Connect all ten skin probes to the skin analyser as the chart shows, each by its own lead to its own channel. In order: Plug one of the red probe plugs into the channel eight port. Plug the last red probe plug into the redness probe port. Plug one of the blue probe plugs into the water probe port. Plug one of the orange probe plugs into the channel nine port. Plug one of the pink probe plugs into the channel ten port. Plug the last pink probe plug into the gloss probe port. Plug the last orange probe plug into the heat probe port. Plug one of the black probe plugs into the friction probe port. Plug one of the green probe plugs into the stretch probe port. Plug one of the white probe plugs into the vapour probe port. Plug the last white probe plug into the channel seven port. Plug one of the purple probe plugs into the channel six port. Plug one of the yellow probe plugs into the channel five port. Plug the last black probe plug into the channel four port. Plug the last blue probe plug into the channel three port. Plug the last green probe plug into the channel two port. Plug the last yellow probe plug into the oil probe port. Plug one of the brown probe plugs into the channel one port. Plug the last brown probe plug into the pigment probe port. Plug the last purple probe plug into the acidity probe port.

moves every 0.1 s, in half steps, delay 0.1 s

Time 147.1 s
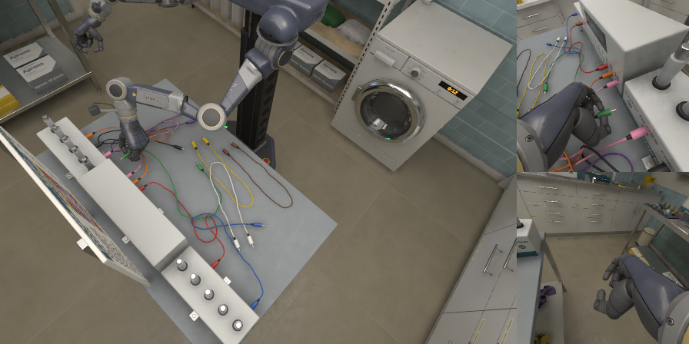C561 R360715490508591459402500480010t517529606i518565608m506544574r490540566l478539560e423702575 L409734386462590477428487568002t518466606i519443608m507455563r490457556l478458551e484694405

L499508498
Lt501495497
hold
hold
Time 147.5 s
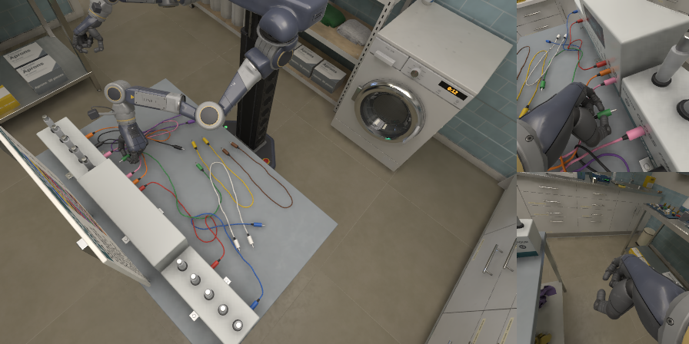C561 R360715490508591459402500480010t517529606i518565608m506544574r490540566l478539560e423702575 L408736386462590478428486568002t518467607i518443608m507455563r490457556l478458551e483694405

hold
hold
hold
hold
L513490507499500498500e502494495
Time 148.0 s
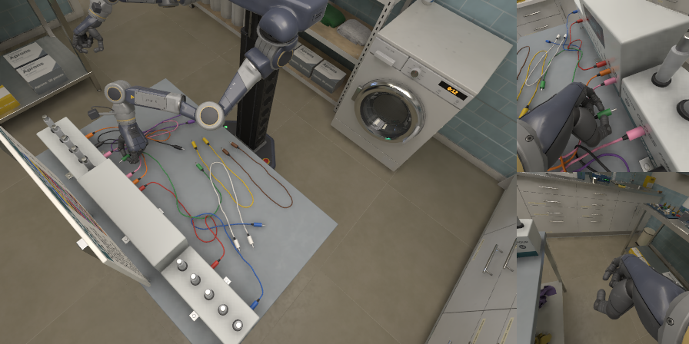C561 R360715490508591459402500480010t517529606i518565608m506544574r490540566l478539560e423702575 L408736386462590478428486568002t519466606i518443608m507455563r490457556l478458551e483694405

L524484512496500496500e506496490
L540486522492500493500
L551498530491500491500
L552520527491498491500t500494497
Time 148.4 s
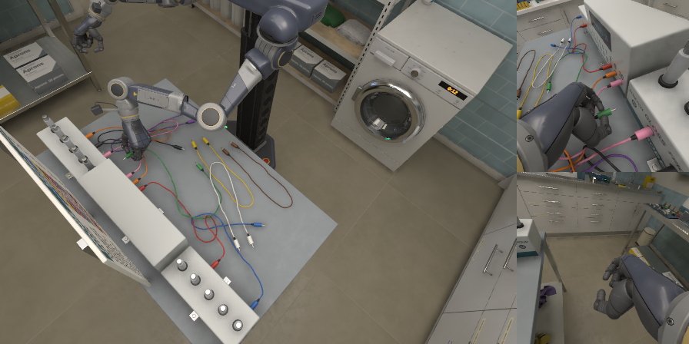C561 R360715490508591459402500480010t517529606i518565608m506544574r490540566l479539560e423702575 L414734389466590474427492568003t519467606i518443608m507455563r490457556l478458551e486696403

L544542525493498490500t500493496i502509495
L531548518495500494500t500494497i502507496
L519544511498500496500t500495497
L511536504499500498500i501507496e504510504
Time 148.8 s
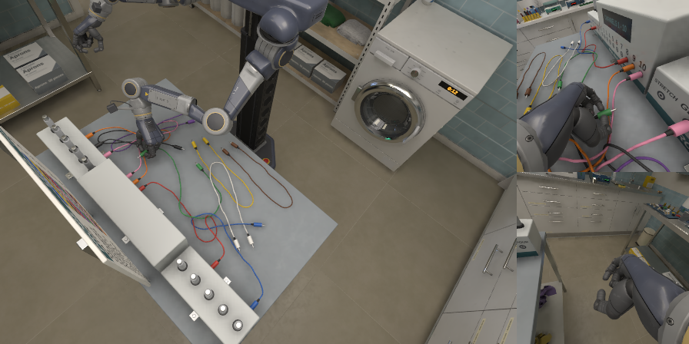C561 R360715490508591459402500480010t517529606i518565608m506544574r490540566l478539560e423702575 L422741393470590469427499568002t519467606i519443608m507455563r490457556l478458551e489701405

L505528502e502504504
L504518500
L503510501
L503508501
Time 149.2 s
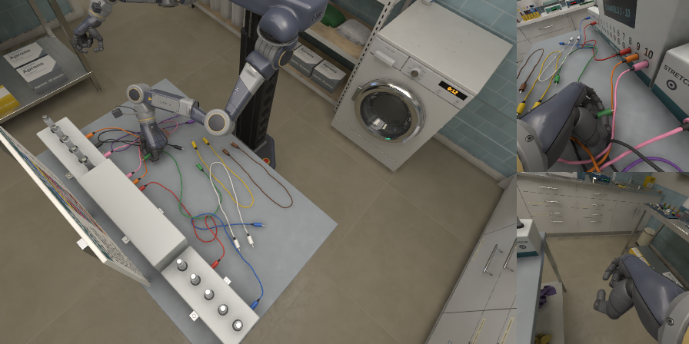C561 R360715490508591459402500480010t517529606i518565608m506544574r490540566l478539560e423702575 L423747394471590469427500568002t519466606i519443608m507455563r490457556l478458551e490703406

Lt499493497i501508496
Lt500492496i502509495
Lt500491496i502510495
Lt500493497i502508496
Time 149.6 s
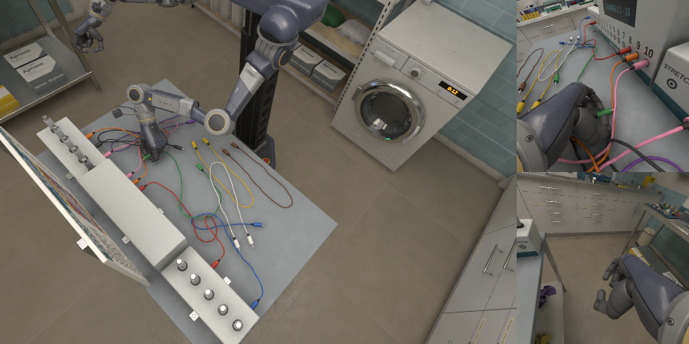C561 R360715490508591459402500480010t517529606i518565608m506544574r490540566l478539560e423702575 L423748394471590469427500568002t519466606i519443608m507455563r490457556l478458551e490703406

Lt500497499i500503499
Lt500501500i500499500
Lt500503500i499498500
Lt499504500i499496500
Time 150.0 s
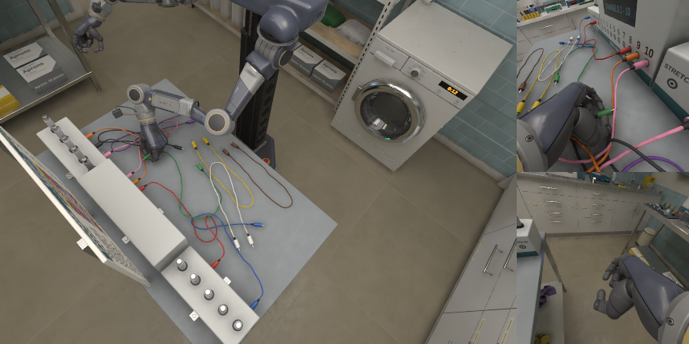C561 R360715490508591459402500480010t517529606i518565608m506544574r490540566l478539560e423702575 L423748394471590469427500568003t520467606i519442608m507455563r490457556l478458551e490704406

Lt499505502i499496500
Lt498505500i498493500m500501505r500500503l500500503
Li498493501m500501506r500501503l500501503
Lt498504500i499494500m500500506r500502507l501502506
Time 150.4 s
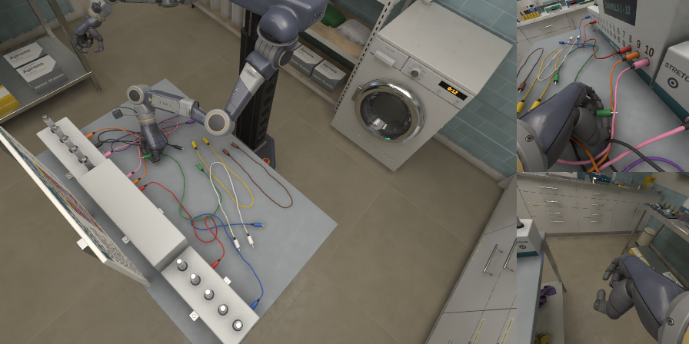C561 R360715490508591459402500480010t517529606i518565608m506544574r490540566l478539560e423702575 L423748394471591469427500568011t519472606i518437607m507456565r490458558l478459552e490704406

Li499496501m500500506r500501504l500501503
Lt499500500i500501500m500500506r500501506l501501505
Lt500494499i501507498m500501502r500500502l501500502
Lt500489497i502511496m500500497r500500498l501500499
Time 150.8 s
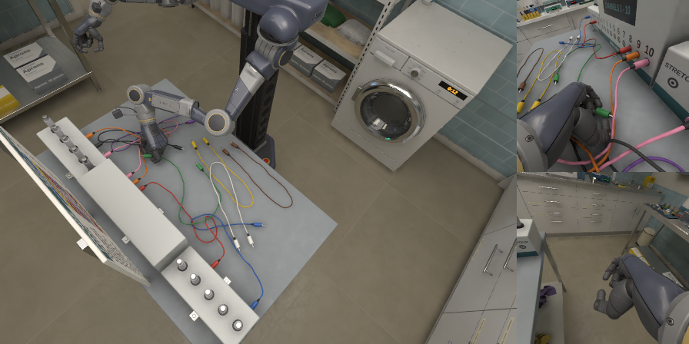C561 R360715490508591459402500480010t517529606i518565608m506544574r490540566l478539560e423702575 L423748394471591469427500568014t518474606i517433607m507456572r490459563l478460557e490704406

Lt501488496i502511495m500500497r500500497
Lt501495499i501504499m500500497r500500497
Lt500502502i499499502m500500497r500500497l501499498
Ll500499498
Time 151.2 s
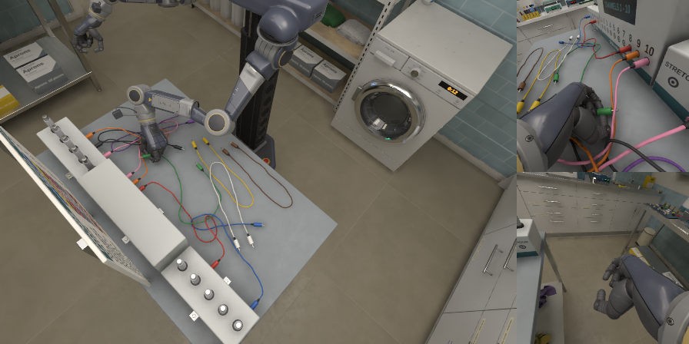C561 R360715490508591459402500480010t517529606i518565608m506544574r490540566l478539560e423702575 L423749394471591469427500568003t518466604i519441605m507456570r490459561l479460556e490704406

Lt500501501i500500501m500500497r500499498
Li500501500m500500499
Lt500498500i500503500r500499500
Lt500496499i501505499m500499499r500499499l500500499
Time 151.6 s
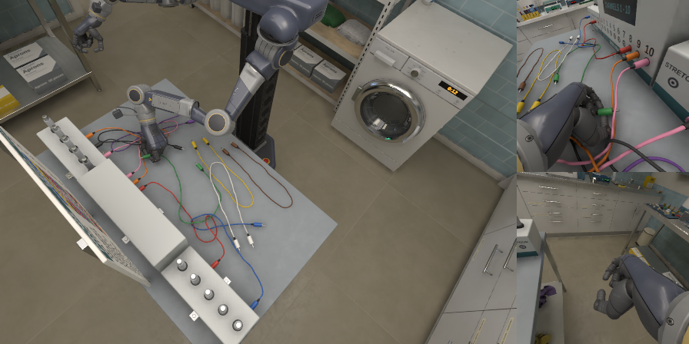C561 R360715490508591459402500480010t517529606i518565608m506544574r490540566l478539560e423702575 L423748394471591469427500568004t518468605i518440607m507456567r490459559l478459554e490704406

Lt500495498i501506498m500499498r500499498l500500498
L503494501t500493497i501507497l500499498
L502486499t501495498i501505498m500500498r500499498l500499498
L498468496m500500498
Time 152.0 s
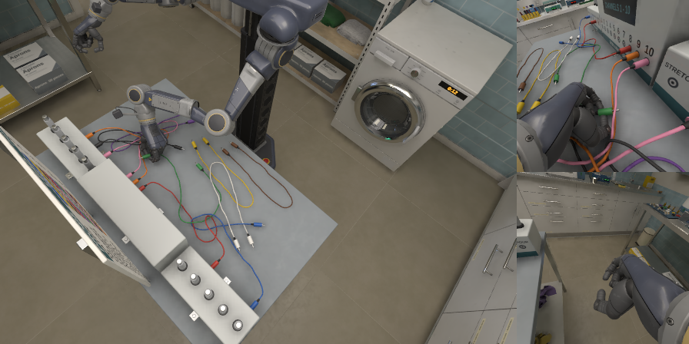C561 R360715490508591459402500480010t517529606i518565608m506544574r490540566l478539560e423702575 L423748394471591469427500568002t517466605i518442607m507455565r490458558l478459552e490703406

L495450494501500502500
L483430488504500504500r500500499e486466485
L472422480508500507500e478448478
L462444474509500509500e478452484
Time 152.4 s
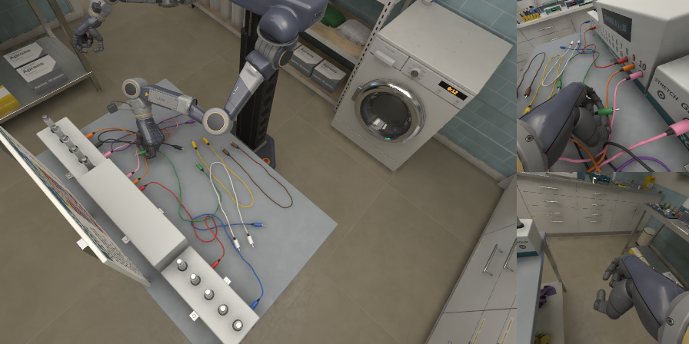C561 R360715490508591459402500480010t517529606i518565608m506544574r490540566l478539560e423702575 L419736392469591471427497568002t518466605i519442608m507455563r490457556l478458551e487696402

L459476472510500511500e480470497
L461506475507500510500t500494498i501506497e486488507
L469526480504500507500e488498511
L481526489503500505500t500493497i501508496
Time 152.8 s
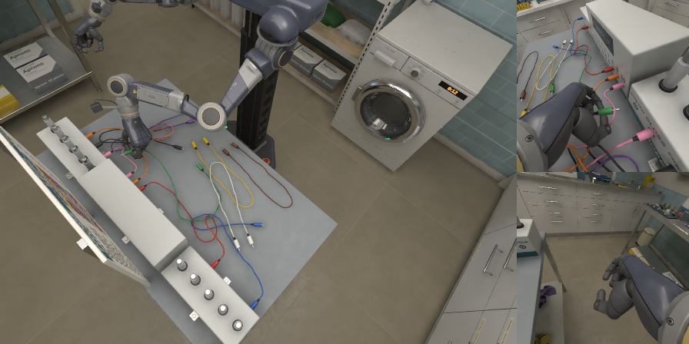C561 R360715490508591459402500480010t517529606i518565608m506544574r490540566l478539560e423702575 L410733387463590477427488568002t518466606i519442608m507455563r490457556l478458551e484692403

L493518495t500492497i501509496
Lt500493497i501508497
Lt500495498i501506498
hold
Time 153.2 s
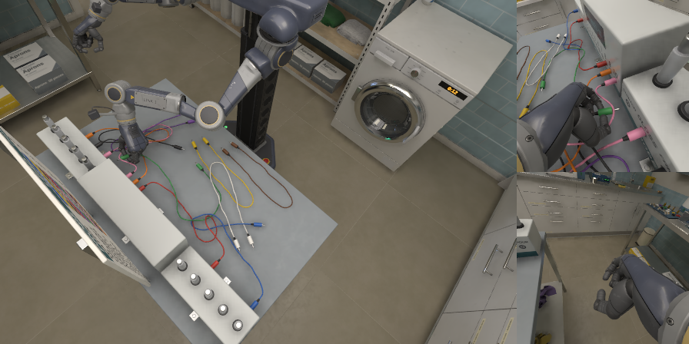C561 R360715490508591459402500480010t517529606i518565608m506544574r490540566l479539560e423702575 L408736386462590478427486567002t518466606i518442608m507455563r490457556l478458551e484693404

Li501506497
L504498503
L513492507498500496500
L524484512496500496500
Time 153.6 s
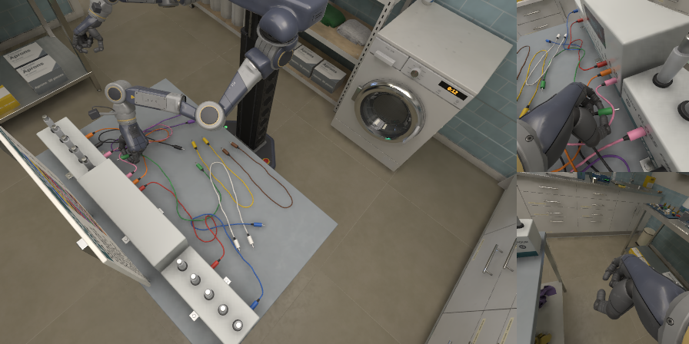C561 R360715490508591459402500480010t517529606i518565608m506544574r490540566l478539560e423702575 L408736386462590478427486567002t518466606i518442608m507455563r490457556l478458551e484693404

L539486520492500493500
L552498527491500491500
L550520528491500491500t501493497i502507496
L544542525493500490500t501492497i502508496e515524503
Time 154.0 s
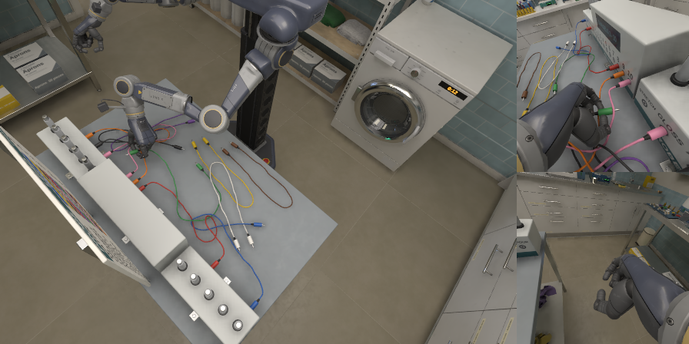C561 R360715490508591459402500480010t517529606i518565608m506544574r490540566l478539560e423702575 L417735391467590473427494568002t517466606i518442608m507455563r490457556l478458551e487695403

L531548518495498494500t501493498i501507497
L521546510496498496500t500494498i500506497
L512538505
L505526502
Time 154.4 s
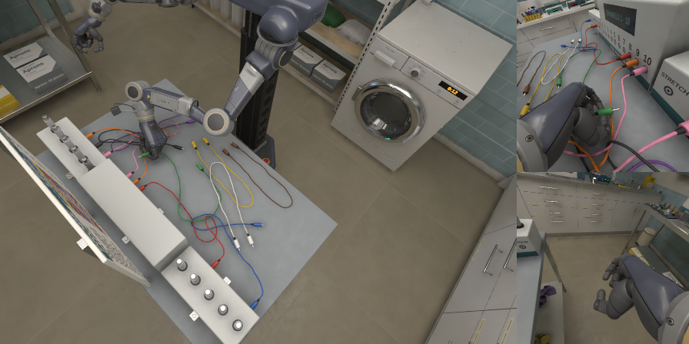C561 R360715490508591459402500480010t517529606i518565608m506544574r490540566l478539560e423702575 L423746394472591468427501568002t517466606i518442608m507455563r490457556l478458551e490702404

L503516501t501494497
L502510499
hold
hold
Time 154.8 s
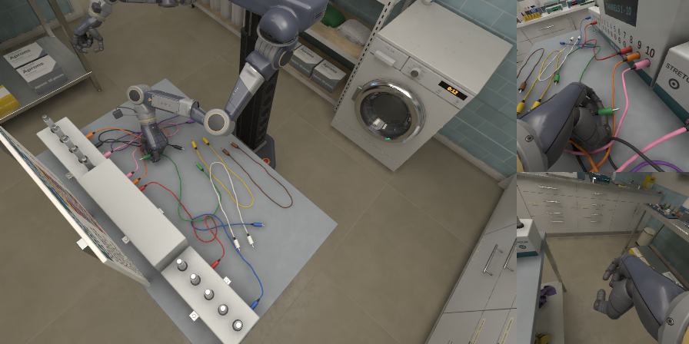C561 R360715490508591459402500480010t517529606i518565608m506544574r490540566l478539560e423702575 L423748394472591468427501568002t518466606i518442608m507455563r490457556l478458551e490703405

hold
Lt500497499i500503499
Lt500501500i500500501
Lt500502500i500498500
L503502501t500503500i500497500
Lt500504500i500496500
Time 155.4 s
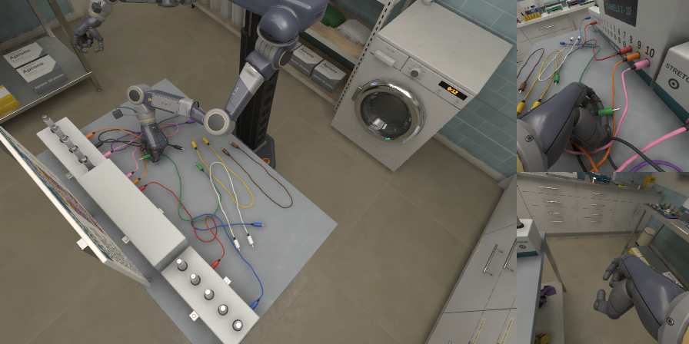C561 R360715490508591459402500480010t517529606i518565608m506544574r490540566l478539560e423702575 L423748394472591468427501568004t518468606i518441608m507455563r490457556l478458551e490703405

Lt500505501i499494500m500501503r500501502l500501502
Lt500505501i499494500m500501507r500503504l501502503
Lt499504501i499494500m500502507r500502506l501502506
Lm499500506r500501503l500500504
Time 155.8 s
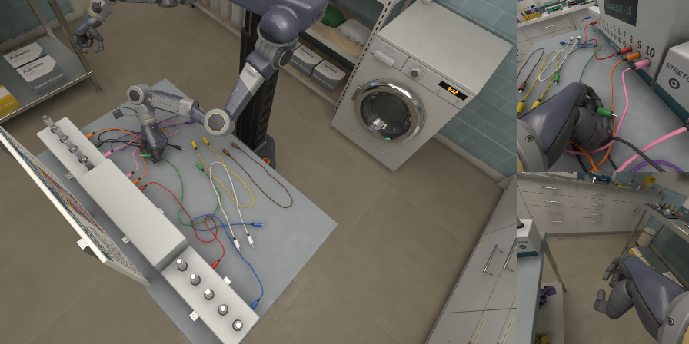C561 R360715490508591459402500480010t517529606i518565608m506544574r490540566l478539560e423702575 L423748394471591468427500568011t518472606i518435607m507457568r490459559l478460554e490703405

Li500499500m499500505r500500506l501501505
Lt500497499i501505499m500499503r500500504l501500502
Lt500492498i501510497m500500498r500499500l501500499
Lt500488496i502512495r500500497
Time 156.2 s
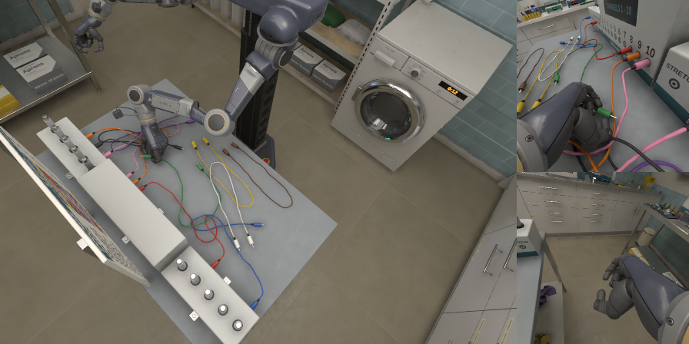C561 R360715490508591459402500480010t517529606i518565608m506544574r490540566l478539560e423702575 L423748394471591469426500568012t518472606i518434607m506457573r490460565l479461559e490703405

Lt500492498i501507497m500500497r500500497l501500497
Lt500499501i500500501m500500497r500500497l501500498
Lt500504502i499497503m500500497r500500497l500500498
Lt500503502i499498503m500500497l500500498
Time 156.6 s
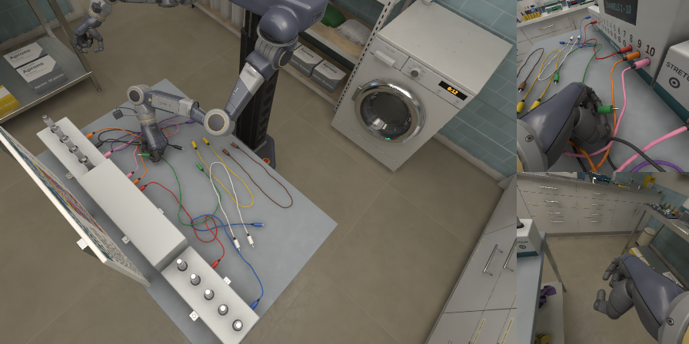C561 R360715490508591459402500480010t517529606i518565608m506544574r490540566l478539560e423702575 L423749394472591469427500568000t518464604i519442605m506457569r490459561l479460555e490703405

Lt500501501i500500501m500499498r499499499l500499499
Lt500502501i500499501m500499501r499499501l500499500
L502496499t500505505i499496505m500500502l500500501
L502492499t501514513i497484514m500500505r500500502l501501503
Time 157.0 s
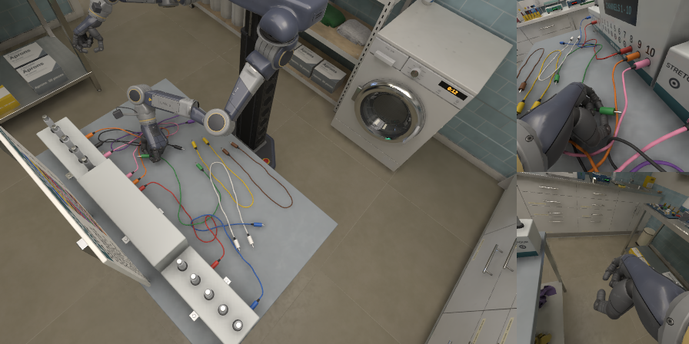C561 R360715490508591459402500480010t517529606i518565608m506544574r490540566l478539560e423702575 L423748394472591469427500568002t518466605i518440607m506456567r490459560l479459554e490703405

L502488499t500527518i497473517m500500506r500500502l500501504
L504490500t497525514i497471514m500500505r500500502l500501504
L504502498502500499500t498526507i499471507m500500503r500500502
L503510496t497519501i499474501r500500502
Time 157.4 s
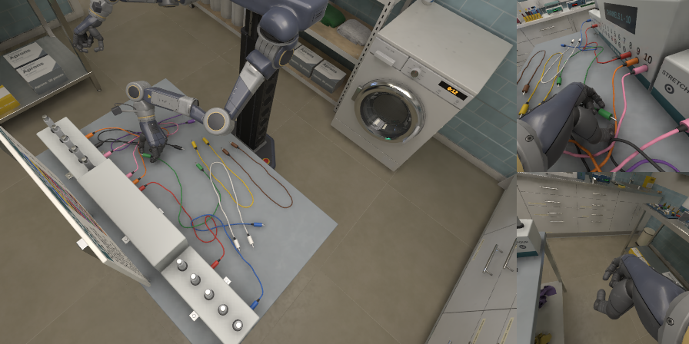C561 R360715490508591458402500480010t517529606i518565608m506544574r490540566l478539560e423702575 L423744394471590468427501568036t518490624i516421625m506456573r490459563l478461558e490701405

Lt498516499i499479498r500500502
Lt494512498i499487497r500501502
Lt495494500i500510501m500500499
Lt496479501i500524503m500500497r500500498l501500498
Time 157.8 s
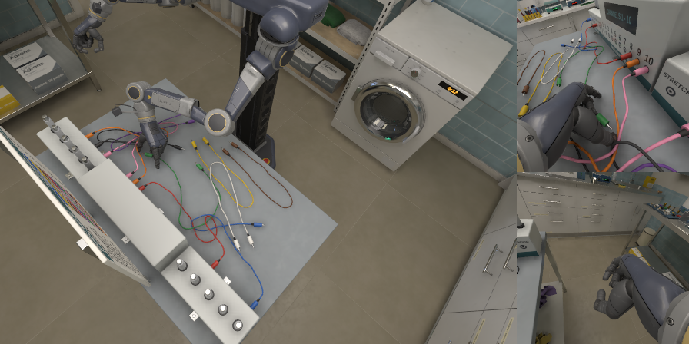C561 R360715489508591459402500480010t517529606i518565608m506544574r490540566l479539560e422702575 L423744393471590469426499568063t520505625i515397624m506456574r490459565l478461559e490702404

Lt497470500i501532502r500500497
Lm500500497l501499497
Lt497482498i500520498m500500497r500500497
Lt498494498i500510498m500500497l501500498
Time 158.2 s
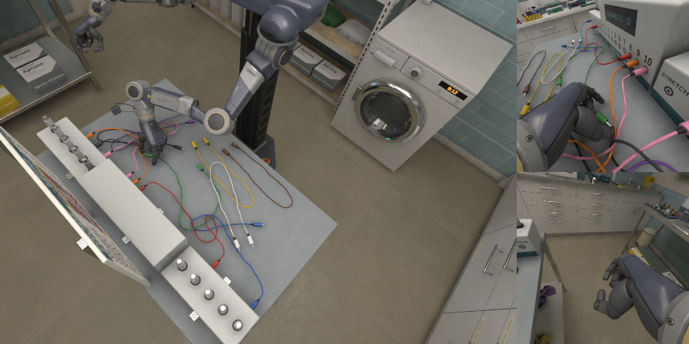C561 R360715490508591459402500480010t517529606i518565608m506544574r490540566l478539560e423702575 L423744394471590468426501568030t519483625i517419627m506456571r490460563l479461557e490701404

Lt498503499i499502499m500500497r500500497l500500498
Lt497508499i499494500m500500497r500500497l500500498
Lt497511500i498491501m500500497l500500498
Lt497511500i498489501r500499498l500499498
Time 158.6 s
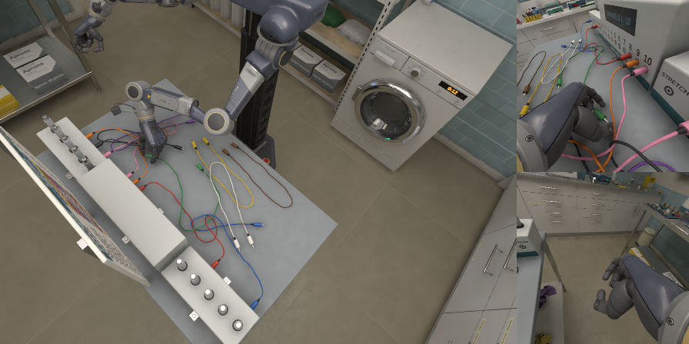C561 R360715490508591459402500480010t517529606i518565608m506544574r490540566l478539560e423702575 L423744394471590468427501568025t518481623i517425625m506456567r490460559l479460554e490701405

L504510500t498509500i499489500r500498500l500499499
L506510499t498507500i498489500m500500502r500499501l500500501
L506502499t498506500i498489500m500500503r500500503l501500502
L505492502m500500504l501501503e499490494
